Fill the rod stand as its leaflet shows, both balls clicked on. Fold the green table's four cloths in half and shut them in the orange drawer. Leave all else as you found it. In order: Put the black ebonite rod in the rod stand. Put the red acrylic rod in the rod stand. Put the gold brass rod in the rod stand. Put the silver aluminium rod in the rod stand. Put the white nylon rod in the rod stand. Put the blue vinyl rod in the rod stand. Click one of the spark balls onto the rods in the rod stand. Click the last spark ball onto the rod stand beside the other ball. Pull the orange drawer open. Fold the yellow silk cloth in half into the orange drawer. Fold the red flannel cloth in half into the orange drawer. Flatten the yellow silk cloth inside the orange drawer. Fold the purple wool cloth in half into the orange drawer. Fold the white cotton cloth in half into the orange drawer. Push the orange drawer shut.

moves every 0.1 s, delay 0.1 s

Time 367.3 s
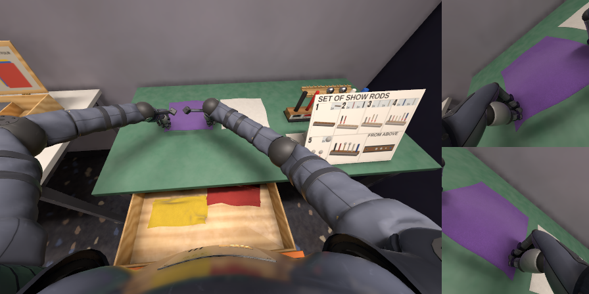C554 R484640390497600502492498600000t515541626i521551626m504548626r487547622l473549609e549591311 L430640385503600503509502400000t515459626i522449626m504453626r488453622l473451610e393558297 E497554

Rt502524490i498485493m501494496 Lt503474490i498515494m501506497
Rt503525490i498485494 Lt503475490m500505497
hold
Rm500494497 Lt503475490
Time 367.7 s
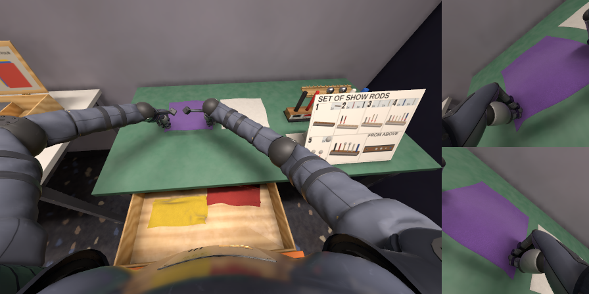C554 R484640390497600502492498600000t515543625i522550626m505546625r487547622l473549609e549591311 L430640385503600503509502400000t515456625i522450626m504455625r488453622l473451610e393558297 E497554

hold
hold
R500491501 L500491501
R500483501 L500483501
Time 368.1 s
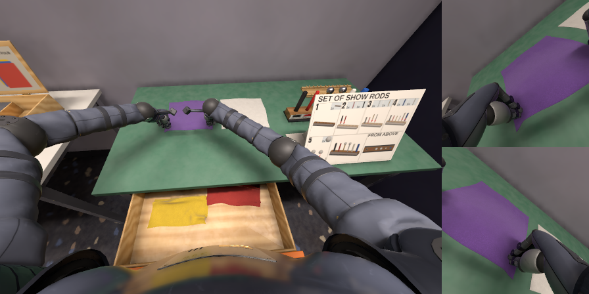C554 R484640390497600502492498600000t515544625i523550626m503546625r487547622l473549609e549591311 L430640385503600503509502400000t514455625i522450626m504455625r488453622l473451610e393558297 E497554

R500485501 L500485500
hold
hold
Rt500498500i498500500m501505501r500504500l500504500 L501500501t501502499i499500500m501495500r500496500l500496500
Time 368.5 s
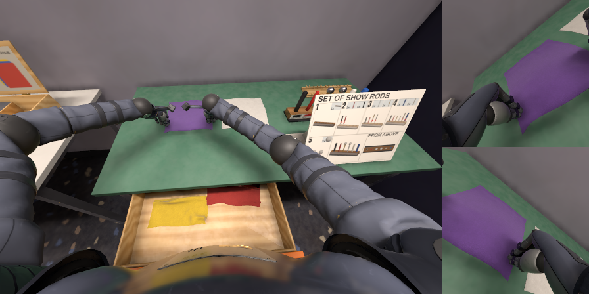C554 R485635390497600502492498600000t515545625i523550626m503546625r487547622l473549609e549589312 L430635385503600503509502400000t514455625i522450626m503455625r488453622l473451610e391556296 E497554

hold
Rm500503500 Lr500497500
Rt501502499m500501500 Lt500495498i499503499m500499500
Rt501504499i500498499
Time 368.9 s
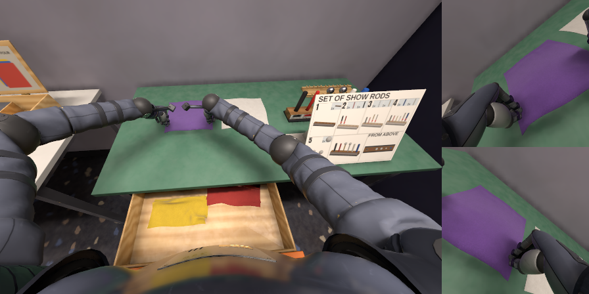C554 R485635390497600502492498600000t514541625i521551626m504550626r487550622l473553609e549589311 L430635385503600503509502400000t515459625i522449626m504450625r488449622l473447610e392556296 E497554

Lt501495499
Rt501504499
Lt501496499i500502499
L500499500
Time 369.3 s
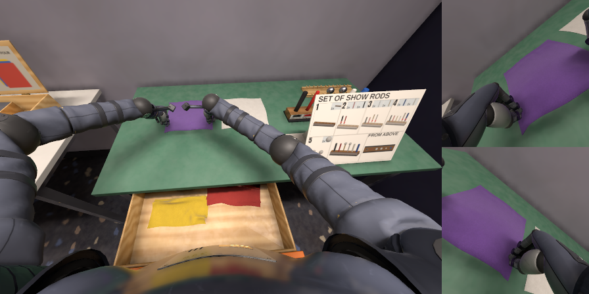C554 R485635390497600502492498600000t514542625i521552626m504550625r487551622l473553609e549589311 L430635385503600503509502400000t514458625i521449626m504450625r488449622l473447610e392556296 E497554

Rt501504499 Lt501497499i500499500
R499497499t501499500i500502500m500504500r500505501l499504501 L500497500t501501500i500495501m500495501r500495501l499496501
R497493498t500484501i500513501m500514501r499518502l498515502 L500493499t501515501i502479503m500486502r499482501l498487502e499493500
R496490498501500500500t500471500i501523501m500529501r500529501l499525501 L499490499501501500500t501525500i501472501m500469501r500471501l498476501
